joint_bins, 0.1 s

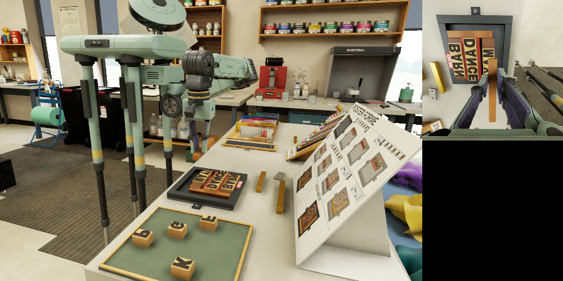R joints 3 114 82 99 64 97 -15, 489 -394 115, 0 6 -100, -100 0 0, 16. Torso joints 618. Base. Camera 750 -1104 365, -29 91 -29, 95 31 2

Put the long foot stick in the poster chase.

137 126 133 121 130 126 127 23 128 128 128 128
